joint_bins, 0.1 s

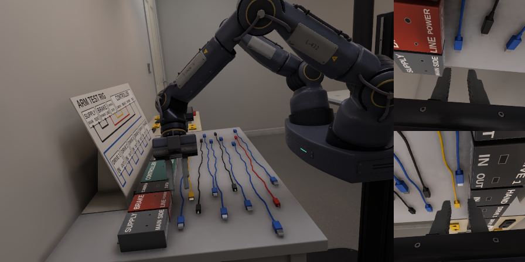R joints -6 54 -13 78 -53 60 -60, 572 -336 93, 1 -57 -82, 100 2 0, 25. L joints -11 58 -4 76 -55 71 -49, 564 240 95, -2 57 -82, -100 -2 1, 25. Torso joints 535. Base. Camera 505 812 371, 0 -97 -25, -99 2 -10

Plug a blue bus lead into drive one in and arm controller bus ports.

128 131 128 128 127 126 130 58 128 130 128 128 127 126 129 57 128 128 128 128
